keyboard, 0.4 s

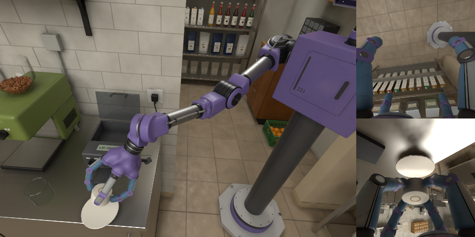R -222 605 330, -52 74 -41, 3 -47 -88, 60, tips 0 -39 178, 39 -2 178, 0 41 178, -41 0 178. L 609 277 235, 0 100 0, -56 0 83, 195, tips 0 110 179, 110 0 179, 0 -110 179, -110 0 179. Camera 710, 3 63 77, 100 -5 0

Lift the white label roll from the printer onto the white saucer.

R> d1 f29 s1 q1 x15
